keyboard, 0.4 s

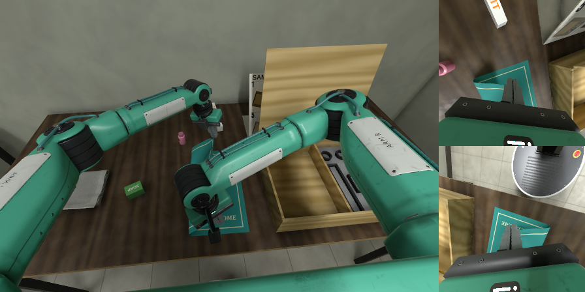R 1 573 217, 26 96 1, -84 24 -48, 1. L -21 571 563, 26 97 3, 90 -23 -37, 1. Base. Head -6 49. Camera 688, 0 75 66, 100 0 0

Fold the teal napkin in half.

R> d54 f47 w2 k4 q12 l3 x1 L> d55 f46 w5 i4 e13 l3 x1
